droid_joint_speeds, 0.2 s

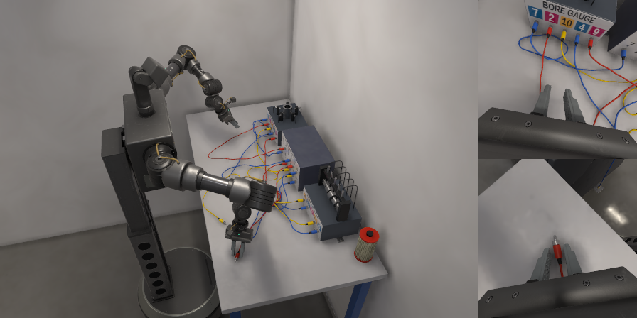R joints 89 36 -139 123 -72 -15 117, 301 -403 19, -23 -39 -89, -86 50 0, 26. L joints 98 60 -123 127 -47 -41 -36, 494 359 124, 54 -1 -84, -1 -100 0, 26. Torso joints 939. Base. Camera 133 -1316 1413, 16 72 -67, 97 -25 -4

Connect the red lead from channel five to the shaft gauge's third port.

[-0.01, 0.01, 0.00, -0.02, 0.01, -0.01, -0.03, 0.77, 0.00, -0.01, 0.00, 0.01, -0.01, -0.01, 0.02, 0.77, 0.000, 0.000, 0.000, 0.00]
